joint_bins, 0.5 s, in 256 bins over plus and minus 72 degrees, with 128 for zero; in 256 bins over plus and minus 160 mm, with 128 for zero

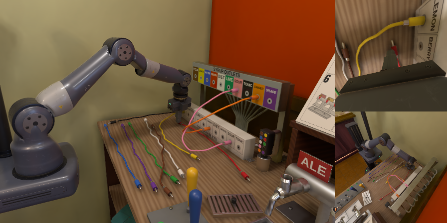R joints -14 64 45 11 67 -91, 670 193 907, 3 19 -98, 98 18 7, 0. Torso joints 518. Base. Camera 164 -813 1335, 39 86 -32, 91 -41 0

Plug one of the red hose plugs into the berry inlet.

128 125 127 128 129 128 35 128 128 128 128
